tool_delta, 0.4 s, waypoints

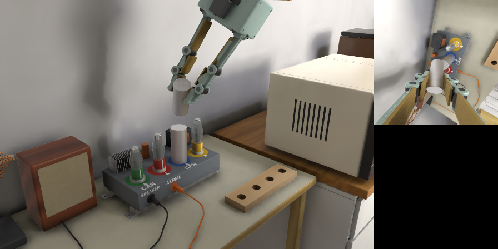R -6 220 757, -52 86 1, 69 42 -59, 38. Base. Camera 469, 0 38 93, 100 1 0

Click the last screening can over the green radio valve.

R410482561468465530492 B500500500
